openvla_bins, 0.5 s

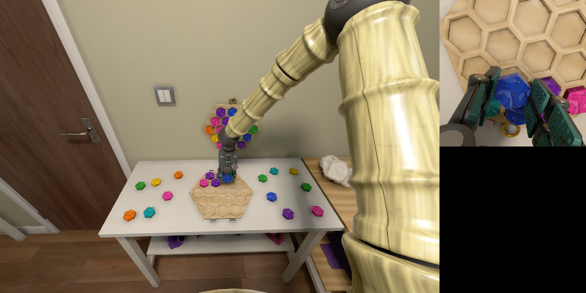R 35 144 811, 0 80 59, -100 1 -2, 43. Base. Head -13 36. Camera 661, 0 -81 -59

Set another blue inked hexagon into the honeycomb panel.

129 135 132 128 128 128 81 128 128 128 128 128
